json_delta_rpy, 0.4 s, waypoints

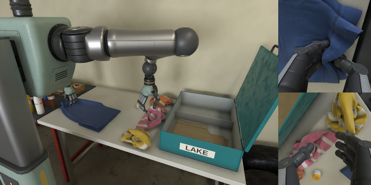R 406 -362 174, 0 -1 -100, -74 67 -1, 45, tips 0 -32 145, 23 31 147, 0 31 147, -23 31 147. L 491 338 21, 0 -7 -100, 4 100 -6, 9, tips 0 19 143, 23 2 145, 0 -7 145, -23 -1 145. Base. Camera -393 -661 648, 83 38 -41, 41 -91 -1

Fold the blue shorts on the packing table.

{"right": {"position": {"x": 0.3, "y": 0.3, "z": 0.1}, "thumb": {"thumb_x": 0.0, "thumb_y": 0.1, "thumb_z": 0.1}, "index": {"index_x": 0.0, "index_y": -0.8, "index_z": -0.5}, "middle": {"middle_x": 0.0, "middle_y": 0.1, "middle_z": 0.5}, "ring": {"ring_x": 0.0, "ring_y": 0.0, "ring_z": 0.5}}, "left": {"position": {"x": -0.5, "y": -1.1, "z": 0.6}, "rotation": {"roll": 0.1, "pitch": 0.2, "yaw": 0.0}, "grip": 0.00, "thumb": {"thumb_x": 0.0, "thumb_y": -19.2, "thumb_z": -7.7}, "index": {"index_x": 0.0, "index_y": 10.0, "index_z": -5.4}, "middle": {"middle_x": 0.0, "middle_y": 11.5, "middle_z": -4.1}, "ring": {"ring_x": 0.0, "ring_y": 9.4, "ring_z": -4.8}}, "base": {"forward": 0.1, "left": 0.0, "turn_left": 0.0}}
